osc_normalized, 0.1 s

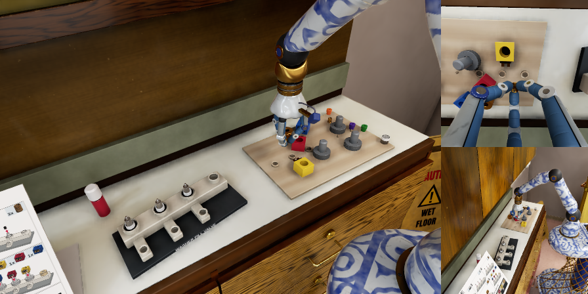R 459 -203 98, 0 0 -100, 80 60 0, 8, tips 0 -12 146, 11 6 147, -11 6 146. Base. Camera 198 358 562, 53 -58 -62, -78 -61 -9

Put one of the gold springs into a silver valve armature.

[0.060, 0.119, 0.040, -0.001, -0.006, -0.002, 1.00, 0.000, 0.000, 0.000, 0.000, 0.000, 0.000, 0.000, 0.000, 0.000, 0.000, 0.000, 0.000]
